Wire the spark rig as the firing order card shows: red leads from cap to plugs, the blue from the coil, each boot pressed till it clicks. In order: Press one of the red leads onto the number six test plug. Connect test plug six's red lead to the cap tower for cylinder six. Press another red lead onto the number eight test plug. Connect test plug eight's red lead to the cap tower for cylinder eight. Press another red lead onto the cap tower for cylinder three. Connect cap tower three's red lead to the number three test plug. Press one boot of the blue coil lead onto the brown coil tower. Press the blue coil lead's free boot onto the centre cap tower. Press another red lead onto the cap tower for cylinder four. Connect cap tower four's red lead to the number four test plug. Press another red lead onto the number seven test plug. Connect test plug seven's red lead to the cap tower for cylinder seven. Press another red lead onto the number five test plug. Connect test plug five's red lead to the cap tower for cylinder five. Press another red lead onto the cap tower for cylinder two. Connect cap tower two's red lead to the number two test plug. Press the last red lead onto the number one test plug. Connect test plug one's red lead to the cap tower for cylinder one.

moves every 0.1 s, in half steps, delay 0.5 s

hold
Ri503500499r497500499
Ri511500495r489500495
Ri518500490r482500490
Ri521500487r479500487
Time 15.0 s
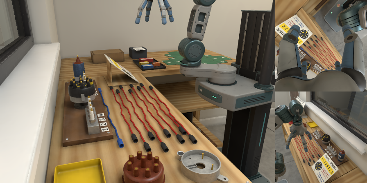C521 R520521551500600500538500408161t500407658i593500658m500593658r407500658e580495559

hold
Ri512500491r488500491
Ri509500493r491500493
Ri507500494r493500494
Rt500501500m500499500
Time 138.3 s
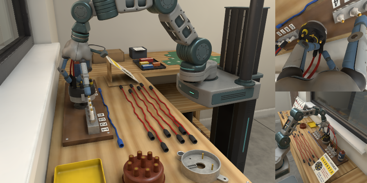C521 R437568466473595513422486439020t500480657i621500641m500519657r380500641e520499481

R502490499494500496500r503500503
R505478497490502494500r503500504
R523462491489500490500r503500503
R543450475488498488500r503500503
R567448459491500491500
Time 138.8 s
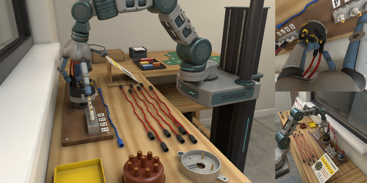C521 R436568467473595513422486440021t500480657i624500638m500520657r370500632e520499481

R582450450497504493500r502500502
R590452443498504496500
R592454447497504499500t500504500m500496500
R603456464496500502500t500507497i499500501m500489495r502500502
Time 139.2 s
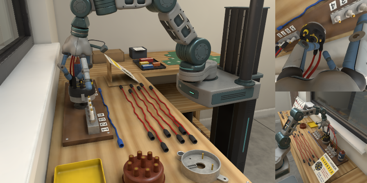C521 R439564466477597508421486441021t500480657i624500638m500520657r374500636e520497483

R606464485499496503500t500503500i500500499m500497500r500500499
R588490522502498499500t500508496i499500501m500487494r501500501
R558522557505504496500t500499502i501500499m500503503r499500499e563482530
R529544575507510492500t500506497i498500502m500491495r503500502
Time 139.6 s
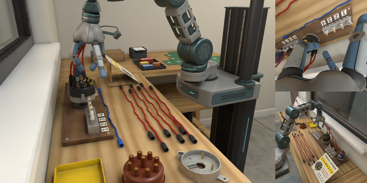C521 R455553455482598504419487442021t500480657i624500638m500520657r376500638e530493481

R515550577510512489500t500496502i501500499m500506503r500500499
R506554577510514489500r499500499
R501556577508514489500i501500499m500507504
R505554575506512490500t500498501
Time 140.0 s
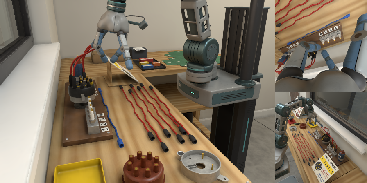C521 R476546452480598502420485441007t500486656i623500639m500512655r376500638e549487485

R507552574503512492500
R505550575501514493500
R505550575499514494500
R505552575497516495500
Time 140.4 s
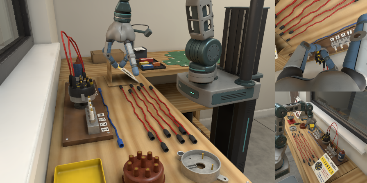C521 R480556468487599510415494448008t500486656i624500638m500513656r377500638e553485489

R507552574496518495500
R507548570493518499500
R506544564491518500500
R504536556491516500500
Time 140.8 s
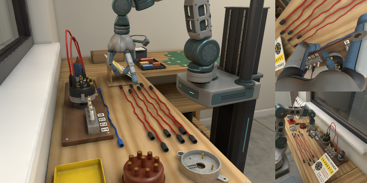C521 R482567484494599513410501456013t500484657i624500638m500516657r376500638e552485493

R504528545492514502500
R503516525
R503506510498504501500
hold
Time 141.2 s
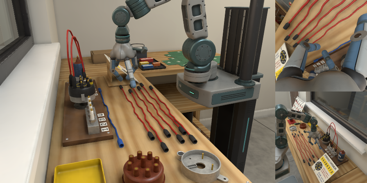C521 R483579500499599510406502467013t500484657i624500638m500516657r376500638e549485497

hold
R498514501
R496532502502498499500
R496546502
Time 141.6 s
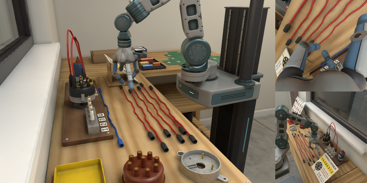C521 R484585509499600504403500477013t500484657i624500638m500516657r376500638e547484501

R496550502501498502500
R497546499501498502500
R500540500
R500530500
